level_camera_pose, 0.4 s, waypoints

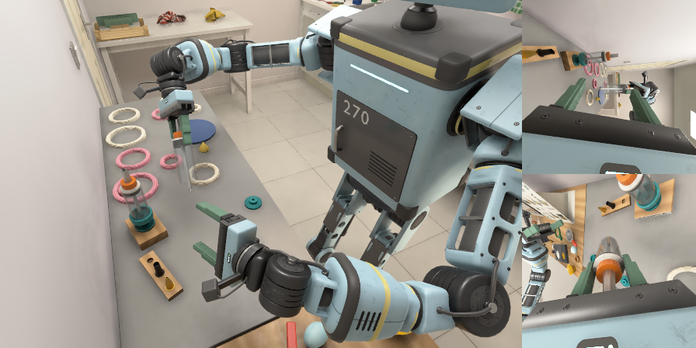R -208 450 654, 16 76 -63, -64 57 51, 48. L -117 464 380, -73 15 66, 14 -92 36, 80. Base. Camera 699, 0 65 76, 100 0 0
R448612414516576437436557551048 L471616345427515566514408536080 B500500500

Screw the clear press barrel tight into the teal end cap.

R440607423508594468417524550042 L494621347424530557525432569080
